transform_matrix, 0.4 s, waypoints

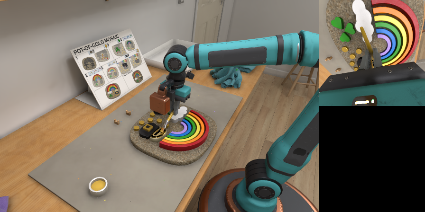R 403 235 102, 0 0 -100, -96 -27 0, 10. Camera -124 783 645, 61 -55 -57, -65 -76 2
matrix: 0.267 -0.964 -0.003 0.403 -0.964 -0.267 -0.003 0.235 0.002 0.003 -1.000 0.102; gripper: 0.010

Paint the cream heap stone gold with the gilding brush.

matrix: 0.267 -0.964 -0.001 0.401 -0.964 -0.267 -0.012 0.242 0.011 0.004 -1.000 0.101; gripper: 0.006
